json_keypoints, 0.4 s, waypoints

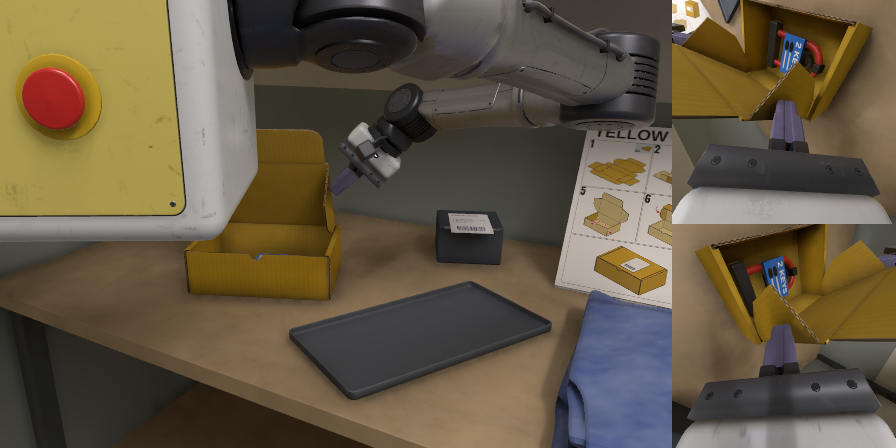R 530 -222 174, 9 70 -71, 9 70 70, 0. L 559 28 174, -7 -70 -71, 9 70 -71, 0. Base. Camera -415 -222 417, 95 1 -31, 0 -100 -1
{"right": {"points": [519.0, -305.6, 259.2, 529.5, -228.8, 167.0, 531.2, -214.7, 181.1]}, "left": {"points": [568.2, 112.8, 258.7, 560.1, 35.4, 166.9, 558.4, 21.4, 181.0]}, "base": [0.0, 0.0, 0.000]}

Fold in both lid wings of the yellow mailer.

{"right": {"points": [485.4, -296.6, 194.0, 494.6, -219.7, 101.8, 496.4, -205.6, 115.9]}, "left": {"points": [532.9, 111.7, 193.7, 523.5, 34.5, 101.8, 521.8, 20.5, 115.9]}, "base": [0.2, -0.1, 0.000]}
